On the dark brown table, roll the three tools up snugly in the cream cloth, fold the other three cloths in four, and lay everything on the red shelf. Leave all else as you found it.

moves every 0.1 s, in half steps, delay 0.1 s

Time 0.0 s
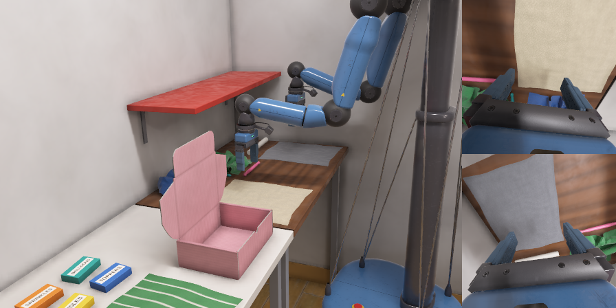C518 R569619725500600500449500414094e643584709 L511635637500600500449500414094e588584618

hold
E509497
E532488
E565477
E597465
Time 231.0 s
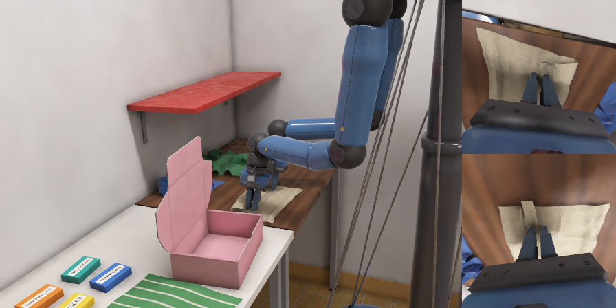C518 R532656630487599506590514459013e619589620 L512656588487599505410486542013e576589528

R505474497 L505474497
R507472497499500498500 L505472497499500498500
R509472496498500496500 L507472497498500496500
R509474496497500495500 L511474495497500495500
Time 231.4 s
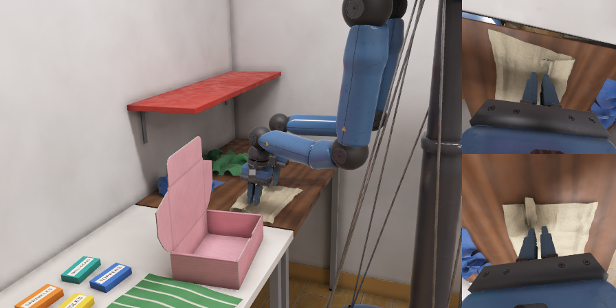C518 R533651629488599506590514459013e620589620 L514651587488599505410487542013e577589527

R513480494497500495500 L513480494
R515486493498500496500 L515486493498500496500
R515490493498500496500 L515490493497500495500
R509494496 L509494496
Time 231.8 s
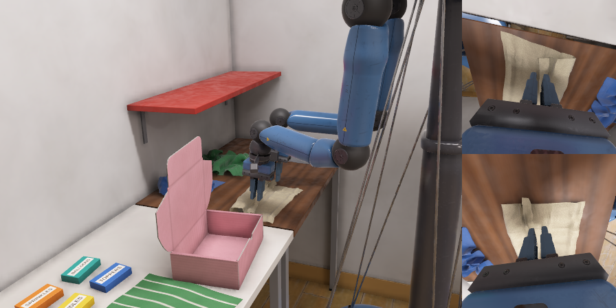C518 R536646628491600504591510459013e621589620 L517646586492600503410491542013e578589526

hold
hold
hold
R496500502499500498487 L496500502500500500487
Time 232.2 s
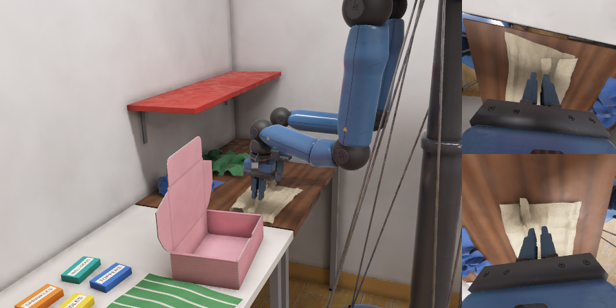C518 R536646628492600504591509459013e621589620 L517646586492600503410492542013e578589526

R494500505 L492500502
R488500512499500498500 L483500501499500498500
R483500516498500496500 L477500502498500496500
R480502518497500495500 L473502504497500495500
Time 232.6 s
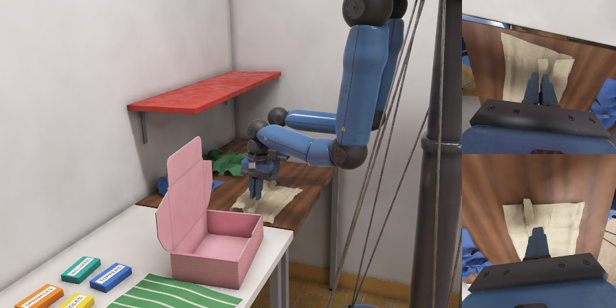C518 R534646629493600503591507458000e619589620 L514646586493600503410493542002e576589528

R480502518497500495500 L473504504497500495500
R482502517497500495500 L475504503497500495500
R482502513498500496500 L479504503497500495500
R485506509498500496500 L483506506498500496500
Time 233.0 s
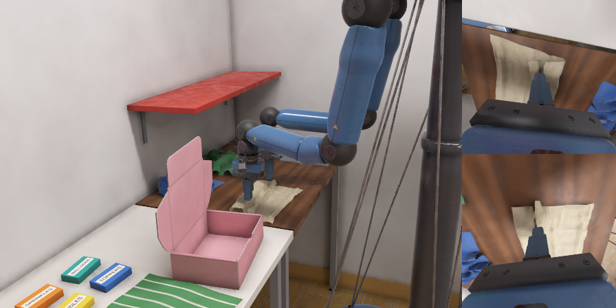C518 R530647633497600501591503458000e612588622 L509647587498600501409497542000e571588532

R486510509 L484508508499500498500
R487512506499500498500 L487512506499500498500
R490514502 L491514504
R494512501 L495514503
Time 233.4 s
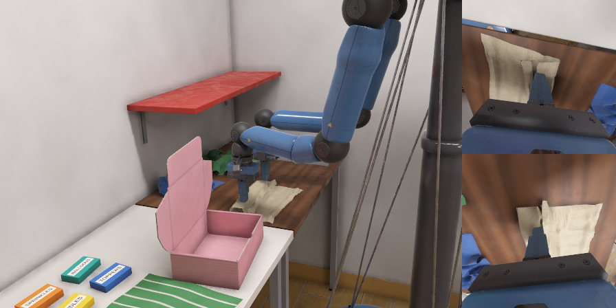C518 R527650635500600500591500458000e606587623 L505650588500600500409500542000e566587536

R498510501 L498510501500500500500
R500508500 L500506500
R502506499 L502506499
R502504499
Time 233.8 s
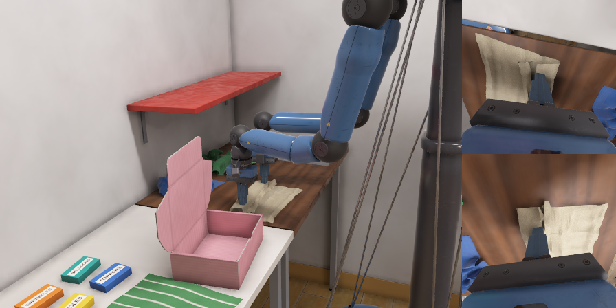C518 R526652635499600500591501458000e606587623 L505652588500600500409500542000e566587536

R500504500 L500502500
R498504501 L498504501
R496504502 L496504502
R493504503 L493502503
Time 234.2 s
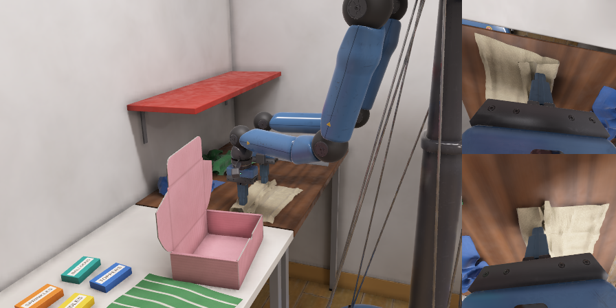C518 R526652635499600500591501458000e605587623 L505652588499600500409500542000e565587536

R491504504 L489502505
R489504505 L487504506
R487504506 L487504506
R485504507 L487504506
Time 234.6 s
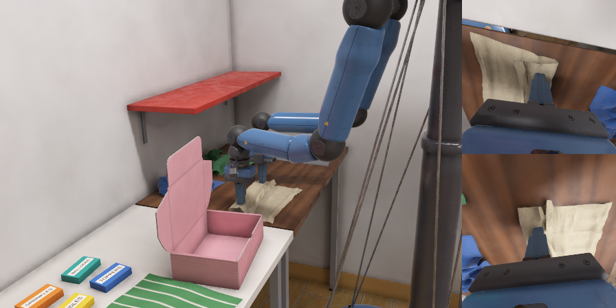C518 R524652636499600500591501458000e603586623 L503652589500600500409500542000e563586538

R485504507 L485504507
R488504508 L485504507
R488504508 L487502506
R487504506 L489502505
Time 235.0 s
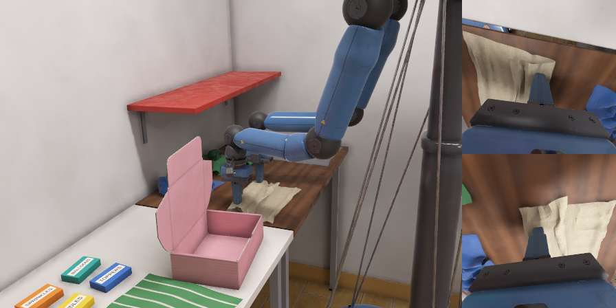C518 R522652637499600500591501458000e600585624 L500652591500600500409500542000e561585539

R489504505 L489502505
R492504506 L491500504
R494502505 L493500503
hold
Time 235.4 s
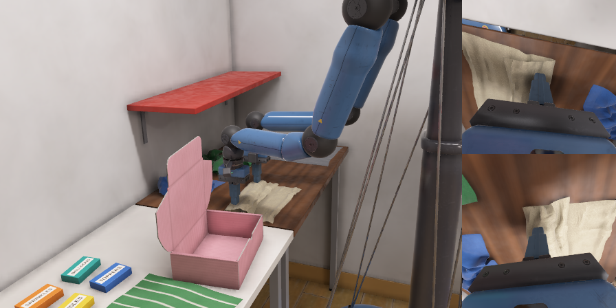C518 R519652638499600500591500458000e598584625 L498652592500600500409500542000e559585541

hold
hold
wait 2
R500502500500500500510 L500496500500500500510
R500500500500500500509 L498494501498500501509
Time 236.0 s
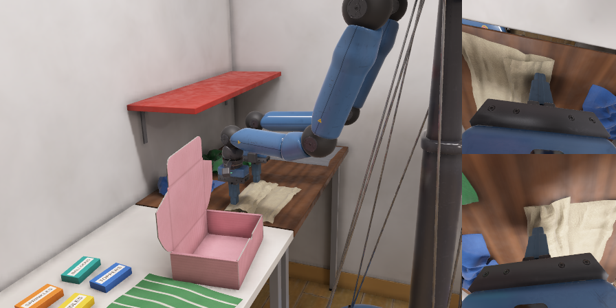C518 R519652638499600500591501458000e598584625 L498652592500600500409500542000e559584541

R500496500 L500492500
R500490500 L502490499496500502500
R505488497 L507488497
R513490494 L515488493496500502500
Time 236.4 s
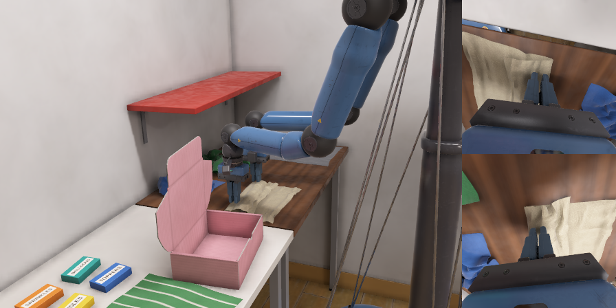C518 R519651638499600500591501458008e598584625 L498651592499600498409500542008e559584541

R522496490 L525496488
R527502487 L531502486
R520506491 L522508490
R507510497 L509510496
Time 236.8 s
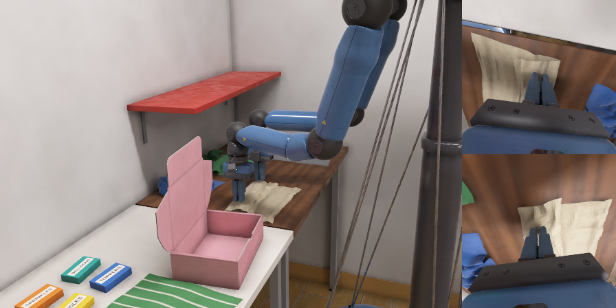C518 R523650636499600500591501458008e602586624 L502650590498600497409500542008e563586538

R500510500 L502510499
R498508501 L500510500
R500506500 L500506500
R500504500 L500504500
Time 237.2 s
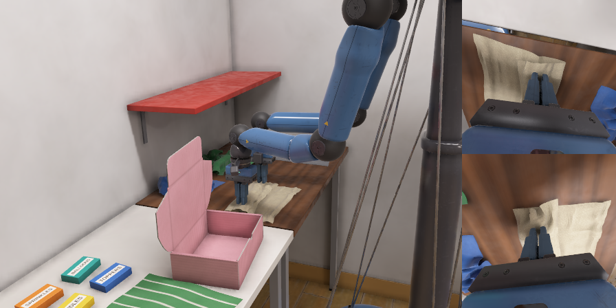C518 R524652636499600500591501458008e603586623 L503652589498600497409500542008e564586538

R498506501 L498504501
R495506503 L493504503
R493504503 L489504505
R491506504 L487504506
